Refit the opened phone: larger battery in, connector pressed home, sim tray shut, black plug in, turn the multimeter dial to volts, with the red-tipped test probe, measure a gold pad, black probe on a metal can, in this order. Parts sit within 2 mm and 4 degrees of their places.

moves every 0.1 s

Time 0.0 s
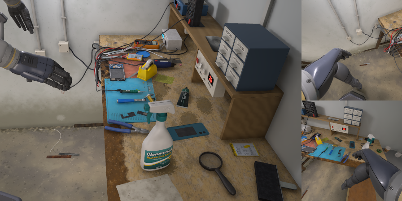C536 R428619432504588547600494502096t515488623i521606624m504606625r487607622l472604602e342602448 L372633554531594488535477409096t515512623i521394624m504394625r487393622l472396602e289587538

R499500499 L499499499
R499497499 L499496499
R500490498e501491500 L500490498e501491500
R500482498e501482500 L500481498e501483500
R500476498e501478500 L500475498e501479500
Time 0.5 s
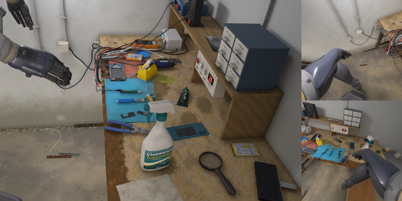C536 R428613432504588547600494502096t515488623i521606624m504606625r487607622l472604602e342598448 L372627554531594488535477409096t515512623i521394624m504394625r487393622l472396602e289584538

R499478498e501481500 L499478499e501481500
R499481499e500483500 L499481499e500483501
R500480499e500481500 L499480499e500481501
R500481499e499480500 L500481499e500480500
R500488498e498486500 L500488498e500485501
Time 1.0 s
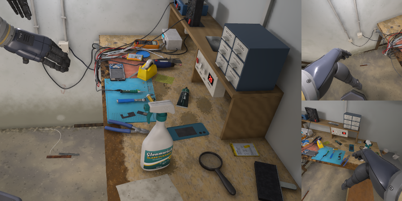C536 R428602433504588547600494502096t515488623i521606624m504606625r487607622l472604602e343586448 L372617554531594488536477409096t515512623i521394624m504394625r487393622l472396602e289573538

R499496498
hold
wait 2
L499498499
hold
L500500498500501500500
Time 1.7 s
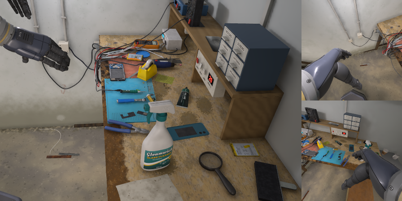C536 R428602432504588547600494502096t515488623i521606624m504606625r487607622l472604602e342585448 L372616554531594488535477409096t515512623i521394624m504394625r487393622l472396602e289571539

L501503496499504500500
L501506495498508501500
L501508493497511501500e498513501
L502510491496513501500e497519502
L503512490495516500500e496524502
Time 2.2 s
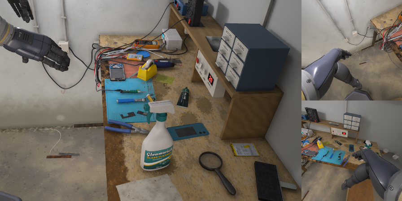C536 R428602432504588547600494502096t515488623i521606624m504606625r487607622l472604602e342585448 L373620551527594479521473406096t515512623i521394624m504394625r487393622l472396602e288577539

L503514489495520500500e495524501
L504516487495522499500e495527501
L504516486496524498500e497532499
L504515485497526497500e495534497
L504515485498527495500e496534495
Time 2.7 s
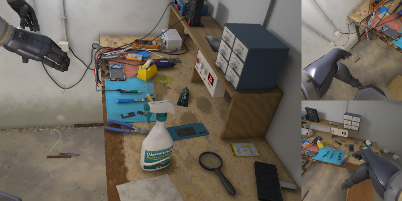C536 R428602432504588547600494502096t515488623i521606624m504606625r487607622l472604602e342585448 L375628545517591463484465408096t515512623i521394624m504394625r487393622l472396602e285592539

L505515485499528494500e495535493
L505515484500529492500e496539490
L505513485502529490500e496539487
L505513486504528489500e497540485
L506512488506527488500e499538484
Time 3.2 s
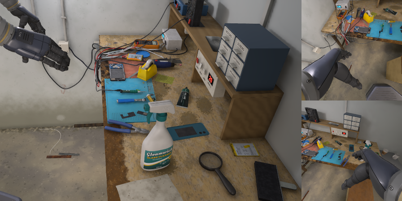C536 R428602432504588547600494502096t515488623i521606624m504606625r487607622l472604602e342585448 L378637537508590457431474433096t515512623i521394624m504394625r487393622l472396602e283613533

L506510489508525486500e499538481
L506509490510523485500e500536479
L506508492511522486500e502534478
L506507494512520486500e503531477
L507506495512517485500e503529476
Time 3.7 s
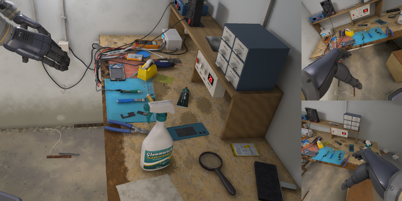C536 R428602432504588547600494502096t515488623i521606624m504606625r487607622l472604602e342585448 L383643533516594470406505467096t515512623i521394624m504394625r487393622l472396602e284632521

L507505496512514486500e504526476
L506503497513512487500e505523477
L505503498513510488500e505520479
L505502499512508490500e505517481
L504501499511506491500e505514483
